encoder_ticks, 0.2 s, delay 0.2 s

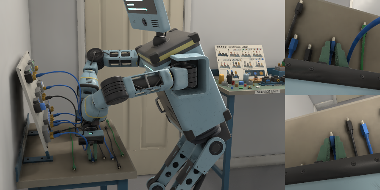R joints 119 19 -132 97 -102 93 -9, 461 -268 16, 1 -71 -70, -100 -1 -1, 14. L joints 112 18 -122 94 -105 101 -11, 466 235 16, 1 70 -71, 100 -1 0, 14. Torso joints 416. Base. Camera 611 1815 674, -22 -95 -23, -97 22 1
3398,2265,544,3156,892,3110,1947,14,3325,2256,656,3113,853,3196,1928,14,416,0,0,2048

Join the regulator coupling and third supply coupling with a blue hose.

3414,2283,545,3199,880,3105,1959,0,3334,2268,654,3158,844,3195,1939,0,416,0,0,2048
